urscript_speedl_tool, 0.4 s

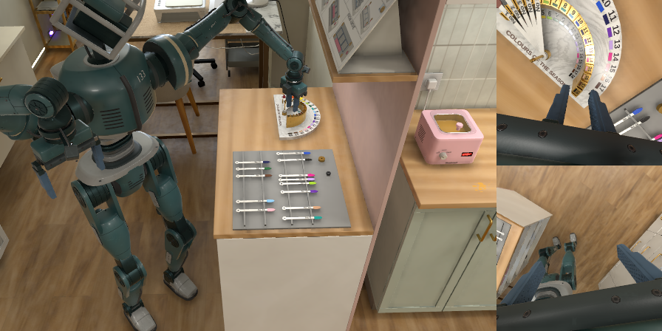R -381 685 707, 0 100 0, -68 0 -73, 110. L 171 1075 1520, 0 100 1, 59 0 -81, 30. Base. Camera 1191, -1 68 73, 100 1 0

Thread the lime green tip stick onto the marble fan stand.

speedl(in_tool([0.000, 0.000, 0.000, 0.00, 0.00, 0.00]), a=5) # right
rq_move(0) # right
speedl(in_tool([-0.143, 0.181, -0.002, 0.00, -0.01, 0.41]), a=5) # left
rq_move(186) # left
set_base([0.000, 0.000, 0.000])
